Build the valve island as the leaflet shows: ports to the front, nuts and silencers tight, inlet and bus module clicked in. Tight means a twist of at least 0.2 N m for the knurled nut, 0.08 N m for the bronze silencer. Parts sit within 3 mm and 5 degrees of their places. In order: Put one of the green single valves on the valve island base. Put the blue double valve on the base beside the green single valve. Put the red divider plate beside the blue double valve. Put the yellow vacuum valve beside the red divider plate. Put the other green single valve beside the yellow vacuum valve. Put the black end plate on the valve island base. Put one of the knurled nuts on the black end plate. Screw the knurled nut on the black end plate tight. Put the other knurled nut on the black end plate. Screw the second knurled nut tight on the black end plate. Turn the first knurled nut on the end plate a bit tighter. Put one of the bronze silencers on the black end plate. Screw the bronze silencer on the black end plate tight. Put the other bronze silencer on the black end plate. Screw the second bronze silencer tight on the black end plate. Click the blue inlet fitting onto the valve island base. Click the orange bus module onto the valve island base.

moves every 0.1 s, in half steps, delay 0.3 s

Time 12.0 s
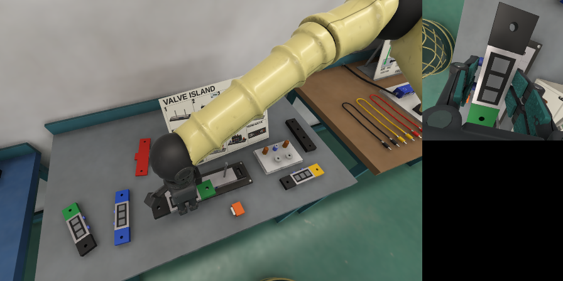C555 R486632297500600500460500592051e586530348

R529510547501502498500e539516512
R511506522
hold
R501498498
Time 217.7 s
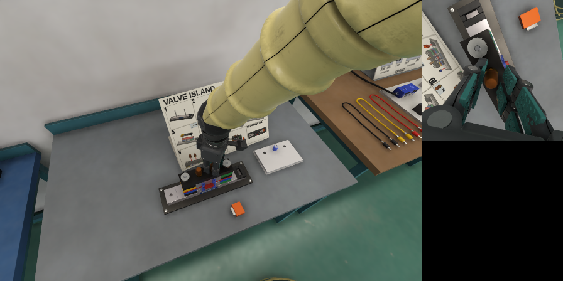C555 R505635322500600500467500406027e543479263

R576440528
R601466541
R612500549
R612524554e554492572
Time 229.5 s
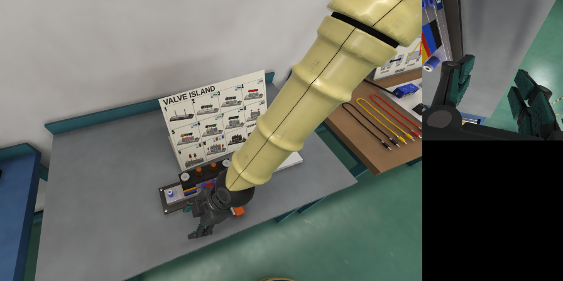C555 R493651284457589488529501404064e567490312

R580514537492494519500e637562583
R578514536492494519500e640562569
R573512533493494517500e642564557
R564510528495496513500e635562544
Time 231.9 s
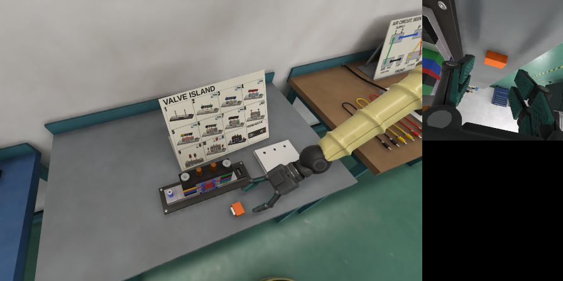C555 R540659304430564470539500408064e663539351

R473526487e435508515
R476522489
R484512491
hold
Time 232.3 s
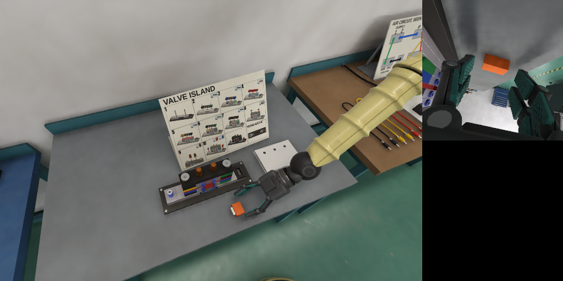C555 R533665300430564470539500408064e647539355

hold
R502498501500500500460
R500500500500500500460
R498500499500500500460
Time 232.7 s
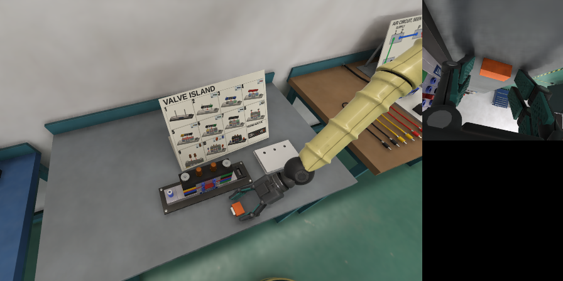C555 R530668299429564471539500408064e640540357

R498500499500500500460
R498500499500500500490
R500500500500500500490
R500500500500500500490
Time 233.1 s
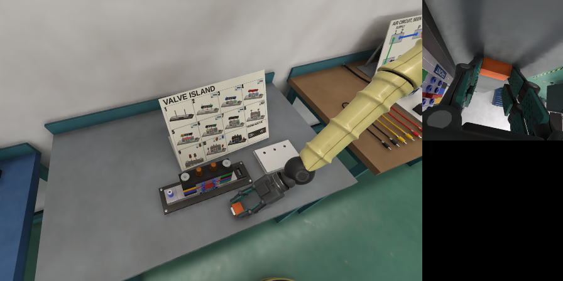C555 R530668299429564470539500408041e640541357

hold
hold
hold
hold
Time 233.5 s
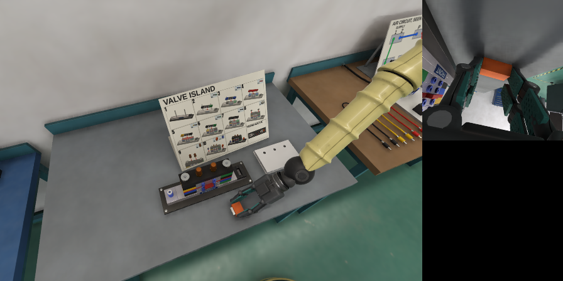C555 R530668299429564470539500408041e641541357

hold
hold
R498500499
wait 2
R503478499501494498500
R504456500503486495500
R511450506509470487500
R516454509513454480500
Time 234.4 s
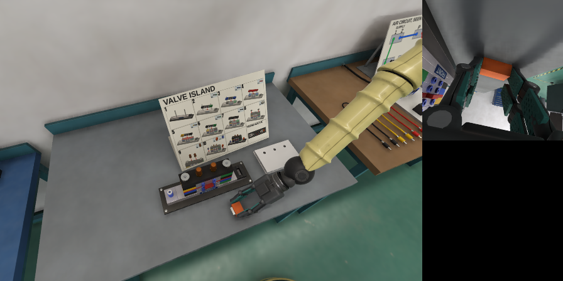C555 R530668299429564470539500408041e640541357

R520462513518444476500
R524474520523436474500
R520484522529430477500
R515490522532428479500e421450494
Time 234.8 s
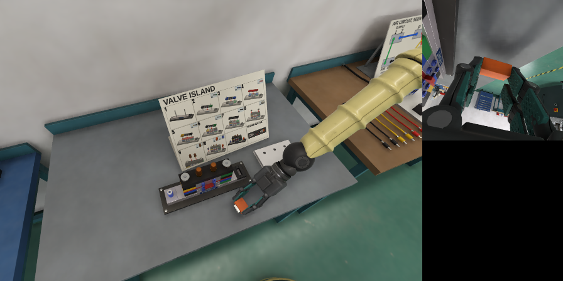C555 R532658300443572461557501418041e650537354

R511492522535428482500e414440490
R508494527536430488500e411440484
R507496529536430492500e416440479
R504498530538430498500e425442475
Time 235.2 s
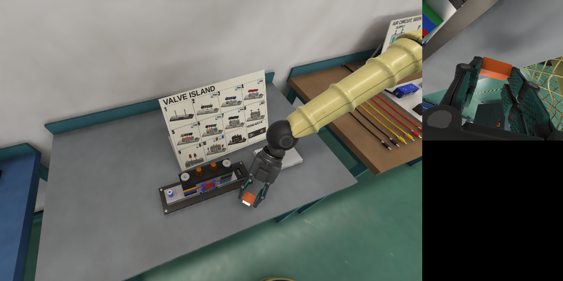C555 R537654305478587456590501456041e643530353

R500498530538428502500e435446474
R500498530537428507500e453452474
R499498531536430513500e474460477
R499498531533430518500e494468481
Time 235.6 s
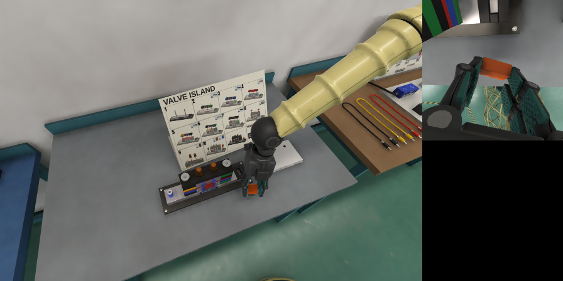C555 R539653311501597476600501507041e627518349

R496498532532430522500e516482491
R495498529528428524500e539498499
R495498529523428529500
R495500529520430531500
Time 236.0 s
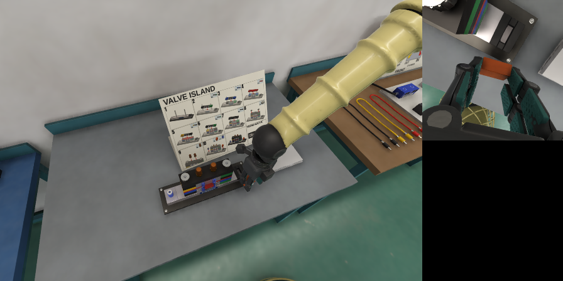C555 R539653318498600502582501557041e621510344

R495500529516430534500
R494500528510428535500
R494502524506432535500
R494504519502442530500
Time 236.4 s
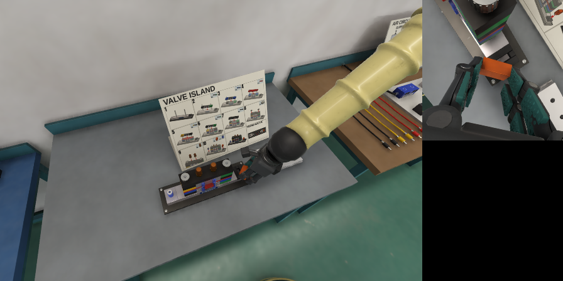C555 R538653325474596511541500591041e634512345

R495506518499448527500
R495510518497452523500
R497514514496460520500
R500512509496474512500
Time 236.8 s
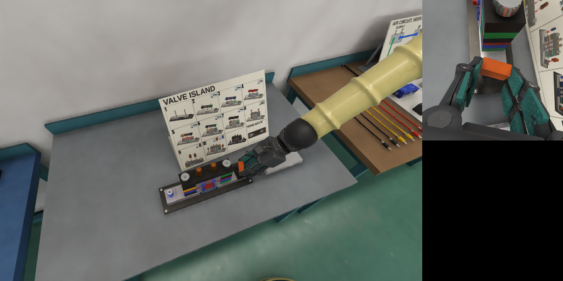C555 R536653331448585496493500600041e644513345

hold
hold
hold
hold
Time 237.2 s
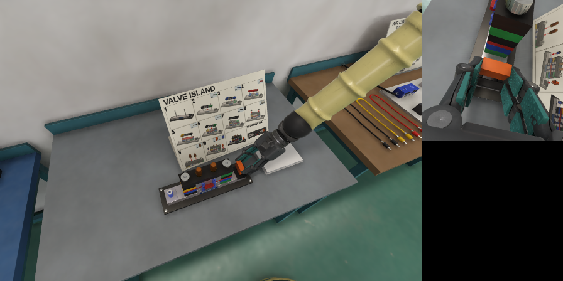C555 R536656334440577477464500593041e627505341

hold
R502506501501502498500
R503512499503502495500
R501514498
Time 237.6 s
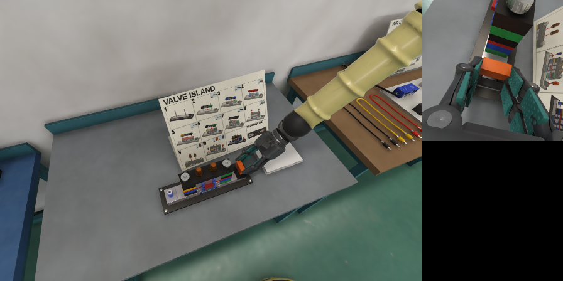C555 R536656334441577477464500593041e627505341

R500512500
R502508501
hold
hold
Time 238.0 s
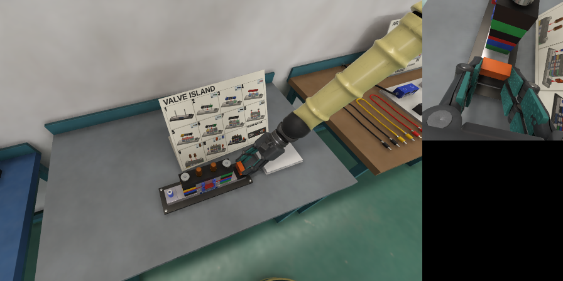C555 R536658334442579478465500593041e626506342

R500512500e501510507
R500518500e503518511
R500522500e502522513
R500524500e501520512
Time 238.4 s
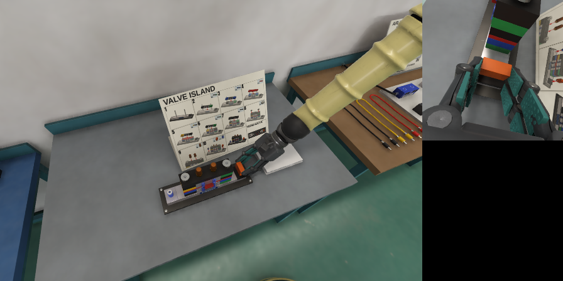C555 R536659334441578478464500593041e627507343

R500518500
R500518500
hold
hold
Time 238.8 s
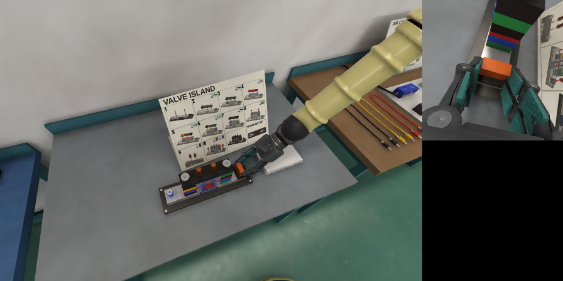C555 R536661334441577478464500593041e629510345

R500508500
R500498500
hold
R500498500
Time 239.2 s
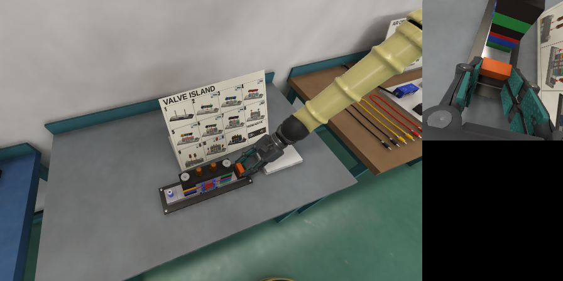C555 R536661334441577478464500593041e629511345

hold
hold
R500498500500500500519
hold
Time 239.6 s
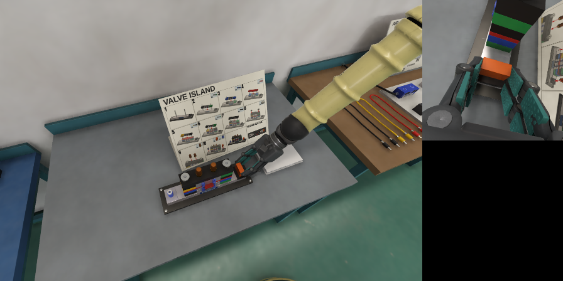C555 R536660334442579478464500593041e627509344

hold
hold
R504492500
R512478502
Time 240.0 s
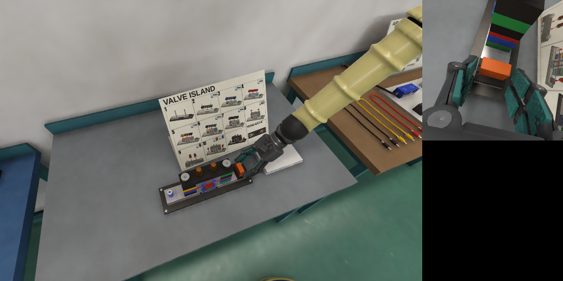C555 R536660334442578478464500593060e627509344

R519460506
R527444508e500434454
R527432508e495424443
R524424506e486418433
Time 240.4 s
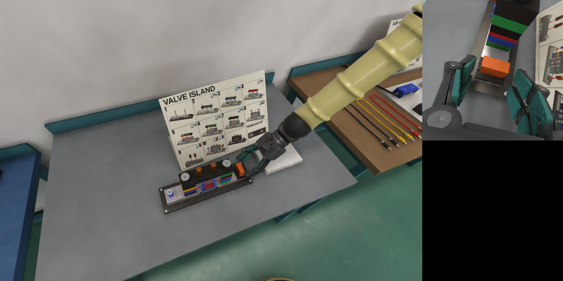C555 R538657335442578478464500593060e627506342

R516418504e478416427
R506414501e475418420
R503424499e477432429
R501446498e483454448
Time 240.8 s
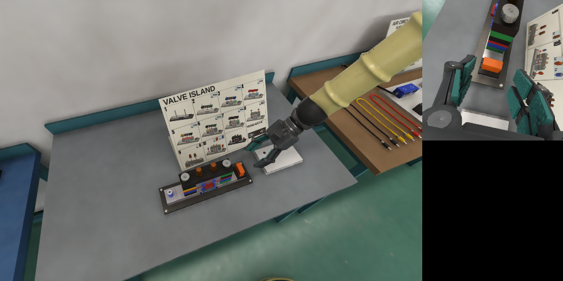C555 R544642337442578478465500594060e626490330

R498470499e488476471
Re495490488
hold
hold
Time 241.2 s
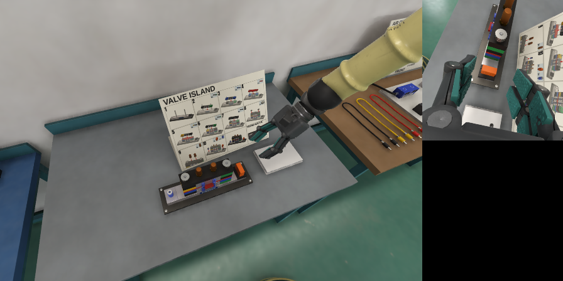C555 R544627337442579479465499594060e622476316

hold
hold
hold
hold
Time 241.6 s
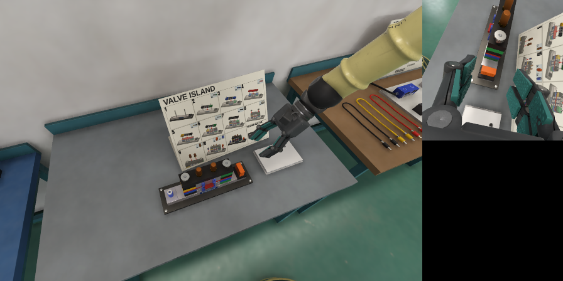C555 R544627337442578478465500593060e622475314

hold
hold
hold
hold
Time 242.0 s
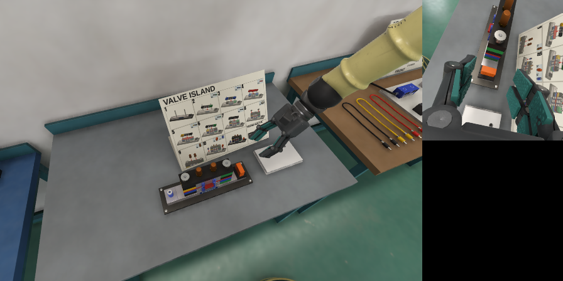C555 R544627337442578478464500593060e622475314

hold
hold
hold
hold
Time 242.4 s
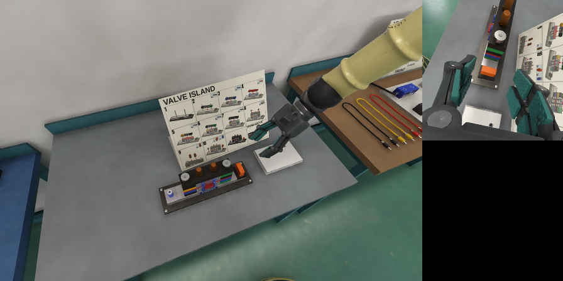C555 R544627337442578478464500593060e622475314

done
